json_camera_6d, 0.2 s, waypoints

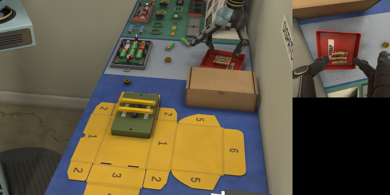R 297 -187 1530, -10 79 60, -93 -29 22, 71, tips 0 -50 176, 30 115 165, 0 45 178, -30 115 165. Base. Camera 1610, 0 -82 -57
{"arm": {"position": [0.297, -0.187, 1.530], "rotation": [-0.351, 0.536, -0.768, -0.931, -0.290, 0.223], "gripper": 0.071, "thumb": [0.000, -0.050, 0.176], "index": [0.030, 0.115, 0.165], "middle": [0.000, 0.045, 0.178], "ring": [-0.030, 0.115, 0.165]}, "base": [0.000, 0.000, 0.000]}

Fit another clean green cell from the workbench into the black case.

{"arm": {"position": [0.297, -0.187, 1.531], "rotation": [-0.351, 0.529, -0.773, -0.931, -0.290, 0.224], "gripper": 0.070, "thumb": [0.000, -0.048, 0.175], "index": [0.030, 0.124, 0.158], "middle": [0.000, 0.046, 0.178], "ring": [-0.030, 0.120, 0.161]}, "base": [0.001, 0.000, 0.000]}
